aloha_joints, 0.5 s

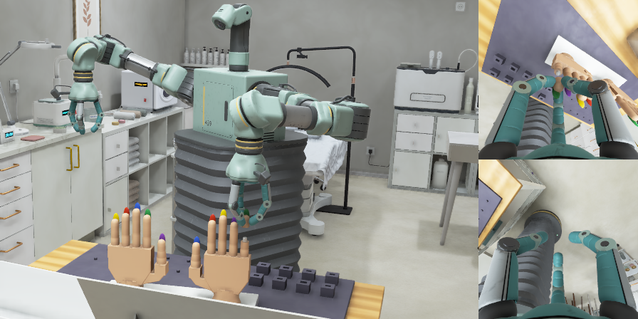R joints 124 55 -111 116 -104 107 -29, 418 -281 306, 0 0 -100, -61 -79 0, 39, tips 0 -28 146, 24 14 146, -24 14 147. L joints 99 80 -92 92 -128 119 -15, 412 543 233, 0 0 -100, 97 23 0, 13, tips 0 14 145, 11 -7 145, -14 -8 145. Torso joints 478. Base. Camera 1232 1550 653, -60 -77 -22, -79 61 4
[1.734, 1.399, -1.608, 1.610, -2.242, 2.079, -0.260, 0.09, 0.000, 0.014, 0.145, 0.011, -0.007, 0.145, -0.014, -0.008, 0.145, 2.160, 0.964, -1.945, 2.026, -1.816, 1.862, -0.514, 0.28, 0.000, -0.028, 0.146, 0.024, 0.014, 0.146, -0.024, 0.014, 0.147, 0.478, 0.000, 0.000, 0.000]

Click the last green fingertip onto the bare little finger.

[1.703, 1.402, -1.611, 1.628, -2.238, 2.032, -0.239, 0.00, 0.000, -0.006, 0.133, -0.014, 0.009, 0.126, 0.012, 0.007, 0.127, 2.159, 0.964, -1.945, 2.026, -1.816, 1.861, -0.514, 0.28, 0.000, -0.027, 0.146, 0.024, 0.014, 0.146, -0.024, 0.014, 0.147, 0.478, 0.000, 0.000, 0.000]
